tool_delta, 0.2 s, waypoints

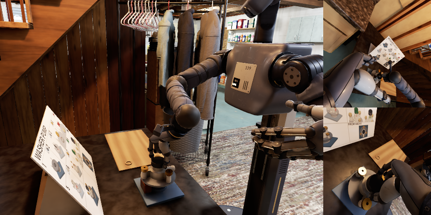R 1 396 647, -1 100 -1, -68 0 74, 30, tips 14 15 124, 15 76 126, 6 45 63, -10 43 56, -22 41 51. L 236 138 398, -50 11 86, 76 -41 50, 96, tips 15 12 123, 21 -106 124, 4 -106 125, -13 -107 122, -28 -104 102. Base. Camera 1281, 1 29 96, 100 -3 0

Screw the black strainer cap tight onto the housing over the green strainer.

R501498500500499503486t505514498i501483497m500500500r500500500l501499501 L500500500500500500500t500500500 B500500500
